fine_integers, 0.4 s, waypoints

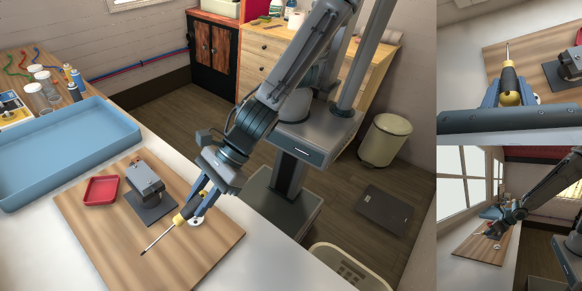R 602 85 167, 67 -14 -73, -24 -97 -4, 30. Camera 793 328 616, -54 -50 -67, -68 74 0
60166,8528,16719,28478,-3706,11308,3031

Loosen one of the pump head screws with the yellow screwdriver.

59382,2300,24948,29737,-7647,5680,2033
